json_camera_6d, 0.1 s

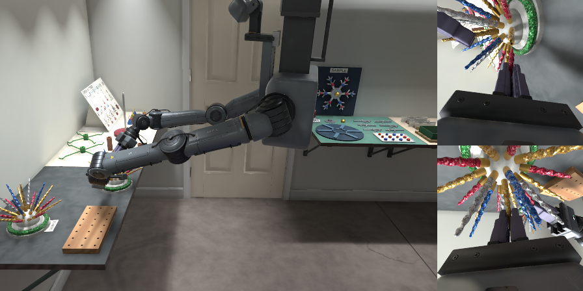R -476 58 1605, -57 80 -17, 66 31 -69, 10. L -501 139 1521, -28 12 95, -17 97 -18, 8. Base. Camera 1594, 3 -92 -39
{"right": {"position": [-0.476, 0.058, 1.605], "rotation": [0.498, 0.505, 0.705, 0.655, 0.314, -0.687], "gripper": 0.010}, "left": {"position": [-0.501, 0.139, 1.521], "rotation": [0.944, 0.209, 0.254, -0.167, 0.970, -0.177], "gripper": 0.008}, "base": [0.000, 0.000, 0.000]}

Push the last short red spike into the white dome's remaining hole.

{"right": {"position": [-0.474, 0.061, 1.606], "rotation": [0.503, 0.502, 0.703, 0.656, 0.308, -0.689], "gripper": 0.000}, "left": {"position": [-0.500, 0.139, 1.525], "rotation": [0.946, 0.199, 0.255, -0.165, 0.975, -0.149], "gripper": 0.000}, "base": [0.000, 0.000, -0.001]}
